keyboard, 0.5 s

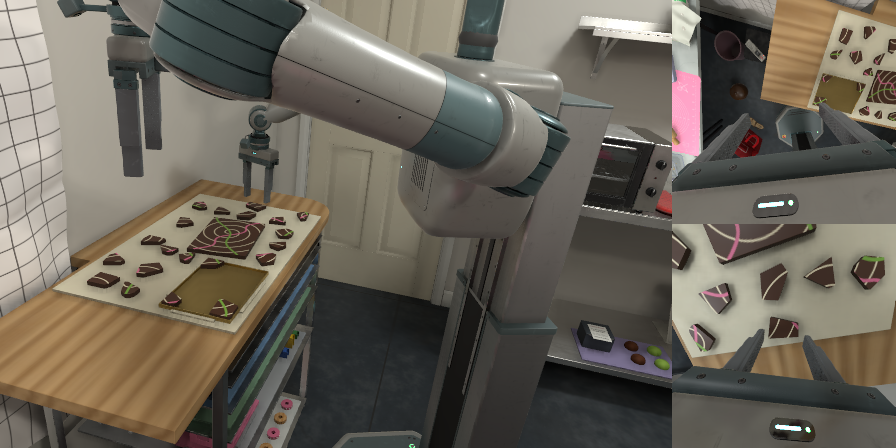R -206 585 1520, 0 100 0, -86 0 52, 72. L -265 222 708, 0 100 0, -14 0 99, 128. Base. Camera 634, 4 40 92, 100 -10 0

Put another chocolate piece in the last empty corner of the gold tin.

R> f13
